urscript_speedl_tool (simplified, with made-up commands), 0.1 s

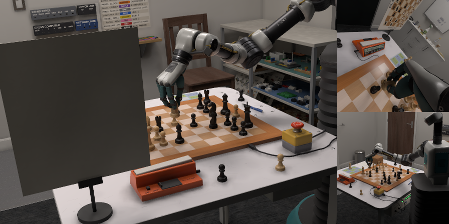R -13 437 1315, 0 100 1, -73 1 -68, 7, tips 15 32 125, 25 53 126, 6 53 125, -10 42 58, -22 41 53. Base. Camera 591, -2 33 94, 100 7 0

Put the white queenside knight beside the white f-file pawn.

speedl(in_tool([-0.087, -0.051, 0.067, -0.04, -0.02, -0.65]), a=5)
rq_move(255)
set_thumb([0.000, 0.000, 0.000])
set_index([0.000, 0.000, 0.000])
set_middle([0.000, 0.000, 0.000])
set_ring([0.000, 0.000, 0.000])
set_little([0.000, 0.000, 0.000])
set_base([0.000, 0.000, 0.00])
